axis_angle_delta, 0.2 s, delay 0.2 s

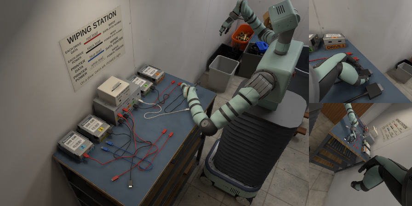R 420 -305 232, 16 -7 -98, 42 91 0, 19, tips 12 17 104, 12 61 105, 6 36 62. L 462 87 10, -11 -74 -66, -99 15 0, 8, tips 14 -24 104, 14 -53 105, 5 -37 56. Base. Camera -20 1256 1132, 38 -59 -71, -84 -54 0

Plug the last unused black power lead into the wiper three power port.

right position: 0.0 0.0 0.0; thumb: 0.0 0.0 0.0; index: 0.0 0.0 0.0; middle: 0.0 0.0 0.0
left position: 0.4 1.1 3.5; rotation: 0.04 0.03 1.00 2.5; gripper: 0.0; thumb: 0.0 -1.4 -0.4; index: 0.1 1.3 -0.4; middle: 0.0 0.0 -0.3
base: 0.0 0.0 0.0
